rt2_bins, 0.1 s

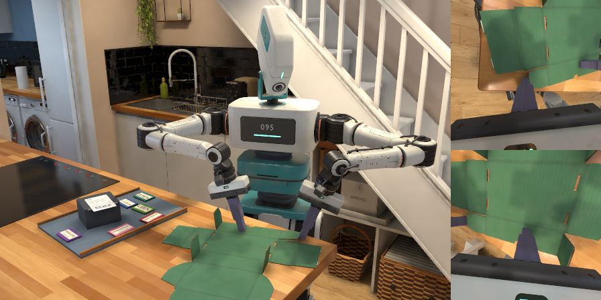R 405 -16 945, 0 29 -96, 0 -96 -29, 0. L 395 184 947, 0 -34 -94, 0 -94 34, 0. Base. Camera 1602 373 1608, -90 -33 -30, -34 94 -2

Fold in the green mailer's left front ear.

0 128 128 128 128 128 128 254 128 124 133 122 127 128 255 128 128 128
